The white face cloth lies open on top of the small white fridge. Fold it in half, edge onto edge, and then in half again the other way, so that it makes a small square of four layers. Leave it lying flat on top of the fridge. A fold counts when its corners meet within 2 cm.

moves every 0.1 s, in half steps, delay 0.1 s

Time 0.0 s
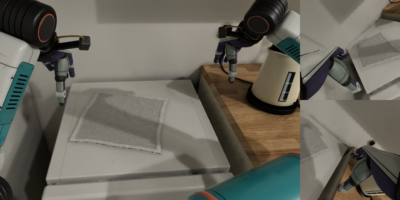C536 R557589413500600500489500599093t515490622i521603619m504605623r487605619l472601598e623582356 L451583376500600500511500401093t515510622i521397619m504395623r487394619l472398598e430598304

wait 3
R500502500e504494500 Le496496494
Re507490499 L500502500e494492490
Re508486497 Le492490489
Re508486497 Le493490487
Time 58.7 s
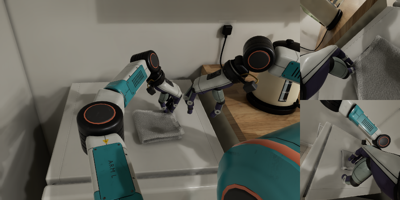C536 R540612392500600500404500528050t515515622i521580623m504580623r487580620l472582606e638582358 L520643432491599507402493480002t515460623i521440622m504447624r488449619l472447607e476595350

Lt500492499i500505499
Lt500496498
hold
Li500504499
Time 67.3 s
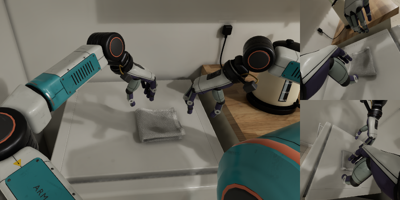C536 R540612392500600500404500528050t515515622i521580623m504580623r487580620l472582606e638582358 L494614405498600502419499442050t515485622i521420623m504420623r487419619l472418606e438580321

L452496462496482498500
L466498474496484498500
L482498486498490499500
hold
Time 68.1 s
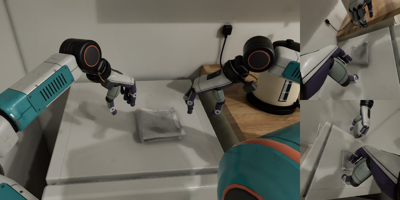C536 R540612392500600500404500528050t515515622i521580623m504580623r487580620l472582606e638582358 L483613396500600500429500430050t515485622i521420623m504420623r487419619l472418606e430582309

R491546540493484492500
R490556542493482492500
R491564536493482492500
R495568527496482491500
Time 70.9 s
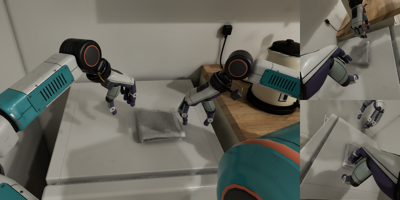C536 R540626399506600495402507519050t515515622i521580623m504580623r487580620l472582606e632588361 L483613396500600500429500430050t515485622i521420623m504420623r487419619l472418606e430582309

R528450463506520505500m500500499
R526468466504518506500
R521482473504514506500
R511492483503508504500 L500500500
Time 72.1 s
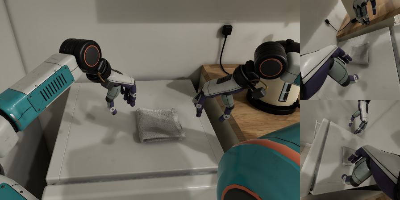C536 R547614390500600500407500537050t515515622i521580623m504580622r487580620l472582606e645583354 L483613396500600500429500430050t515485622i521420623m504420623r487419619l472418606e430582309

hold
hold
hold
hold
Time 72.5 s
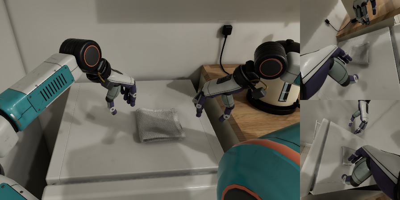C536 R547614390500600500407500537050t515515622i521580623m504580622r487580620l472582606e645583354 L483613396500600500429500430050t515485622i521420623m504420623r487419619l472418606e430582309

done
